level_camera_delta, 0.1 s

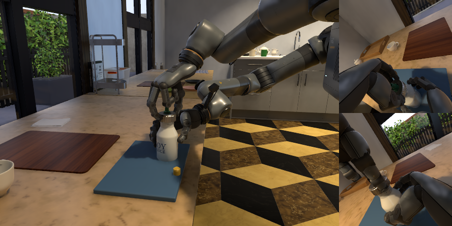R -6 244 662, -32 38 -87, -94 0 34, 57, tips 17 8 124, 27 81 125, 6 83 125, -16 83 121. L -8 174 656, -1 100 0, 86 1 51, 39, tips 18 -17 123, 26 -72 124, 6 -73 125, -14 -43 57. Camera 313, 0 26 97, 100 0 0

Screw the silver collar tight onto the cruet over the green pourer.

R499500500500500500495t500499500i500495500m500495500r500495500 L502502500500550499485t501482496i499508499m500509498r500500500
